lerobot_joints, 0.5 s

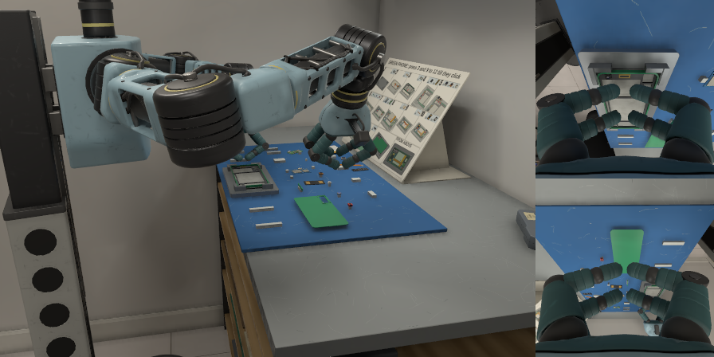R joints 78 84 -66 112 108 -88 -140, 418 -321 139, 7 33 -94, -98 19 0, 4, tips 19 -10 109, 19 10 109, -19 9 109, -19 -10 109. L joints 78 42 -84 122 -93 79 68, 363 45 41, -5 -26 -96, 98 -19 0, 9, tips 18 13 109, 19 -13 109, -19 -12 109, -19 12 109. Torso joints 650. Base. Camera 2 -1026 401, 35 88 -33, 93 -37 -1
{"right_j1.pos": 77.7, "right_j2.pos": 84.4, "right_j3.pos": -66.3, "right_j4.pos": 112.0, "right_j5.pos": 108.5, "right_j6.pos": -88.2, "right_j7.pos": -140.4, "right_grip.pos": 3, "right_thumb_x.pos": 18.6, "right_thumb_y.pos": -9.8, "right_thumb_z.pos": 109.2, "right_index_x.pos": 18.6, "right_index_y.pos": 10.1, "right_index_z.pos": 109.1, "right_middle_x.pos": -18.6, "right_middle_y.pos": 9.5, "right_middle_z.pos": 108.7, "right_ring_x.pos": -18.6, "right_ring_y.pos": -10.3, "right_ring_z.pos": 108.9, "left_j1.pos": 77.7, "left_j2.pos": 41.5, "left_j3.pos": -84.0, "left_j4.pos": 121.8, "left_j5.pos": -93.5, "left_j6.pos": 78.6, "left_j7.pos": 67.9, "left_grip.pos": 8, "left_thumb_x.pos": 18.5, "left_thumb_y.pos": 12.6, "left_thumb_z.pos": 108.9, "left_index_x.pos": 18.6, "left_index_y.pos": -12.7, "left_index_z.pos": 109.4, "left_middle_x.pos": -18.6, "left_middle_y.pos": -12.1, "left_middle_z.pos": 108.8, "left_ring_x.pos": -18.6, "left_ring_y.pos": 11.9, "left_ring_z.pos": 108.8, "t1.pos": 649.7, "forward.pos": 0.0, "left.pos": 0.0, "turn_left.pos": 0.0}

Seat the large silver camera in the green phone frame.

{"right_j1.pos": 77.7, "right_j2.pos": 84.4, "right_j3.pos": -66.3, "right_j4.pos": 112.0, "right_j5.pos": 108.5, "right_j6.pos": -88.2, "right_j7.pos": -140.4, "right_grip.pos": 3, "right_thumb_x.pos": 18.6, "right_thumb_y.pos": -9.8, "right_thumb_z.pos": 109.1, "right_index_x.pos": 18.6, "right_index_y.pos": 11.0, "right_index_z.pos": 109.3, "right_middle_x.pos": -18.6, "right_middle_y.pos": 9.5, "right_middle_z.pos": 108.6, "right_ring_x.pos": -18.6, "right_ring_y.pos": -10.4, "right_ring_z.pos": 108.8, "left_j1.pos": 78.8, "left_j2.pos": 41.6, "left_j3.pos": -82.8, "left_j4.pos": 122.1, "left_j5.pos": -91.6, "left_j6.pos": 79.9, "left_j7.pos": 67.7, "left_grip.pos": 8, "left_thumb_x.pos": 18.5, "left_thumb_y.pos": 12.7, "left_thumb_z.pos": 109.3, "left_index_x.pos": 18.6, "left_index_y.pos": -12.5, "left_index_z.pos": 109.2, "left_middle_x.pos": -18.6, "left_middle_y.pos": -11.9, "left_middle_z.pos": 108.9, "left_ring_x.pos": -18.6, "left_ring_y.pos": 12.2, "left_ring_z.pos": 108.9, "t1.pos": 649.7, "forward.pos": 0.1, "left.pos": 0.1, "turn_left.pos": 0.0}
